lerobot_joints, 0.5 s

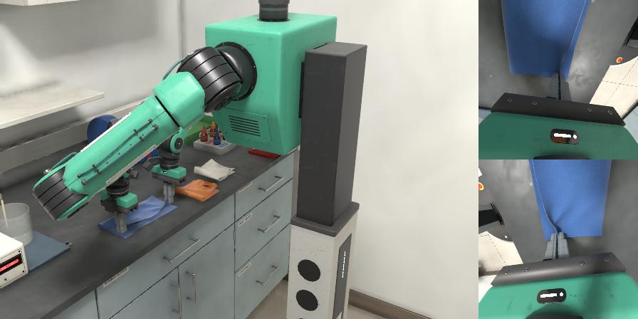R joints 76 19 -125 97 68 -49 -1, 465 -52 24, -1 9 -100, 100 0 -1, 2. L joints 44 40 -81 103 51 -77 -26, 464 175 26, 0 0 -100, -100 0 0, 2. Torso joints 800. Base. Camera -547 1127 832, 48 -78 -39, -85 -53 1
{"right_j1.pos": 75.9, "right_j2.pos": 19.2, "right_j3.pos": -124.7, "right_j4.pos": 96.9, "right_j5.pos": 68.4, "right_j6.pos": -49.1, "right_j7.pos": -1.2, "right_grip.pos": 2, "left_j1.pos": 43.8, "left_j2.pos": 39.9, "left_j3.pos": -81.3, "left_j4.pos": 102.6, "left_j5.pos": 50.7, "left_j6.pos": -76.8, "left_j7.pos": -25.7, "left_grip.pos": 2, "t1.pos": 799.9, "forward.pos": 0.0, "left.pos": 0.0, "turn_left.pos": 0.0}

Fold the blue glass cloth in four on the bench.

{"right_j1.pos": 75.9, "right_j2.pos": 19.3, "right_j3.pos": -124.7, "right_j4.pos": 97.2, "right_j5.pos": 68.1, "right_j6.pos": -49.3, "right_j7.pos": -0.9, "right_grip.pos": 38, "left_j1.pos": 43.8, "left_j2.pos": 40.0, "left_j3.pos": -81.2, "left_j4.pos": 102.7, "left_j5.pos": 50.9, "left_j6.pos": -76.9, "left_j7.pos": -25.7, "left_grip.pos": 38, "t1.pos": 799.9, "forward.pos": -0.1, "left.pos": 0.0, "turn_left.pos": 0.0}
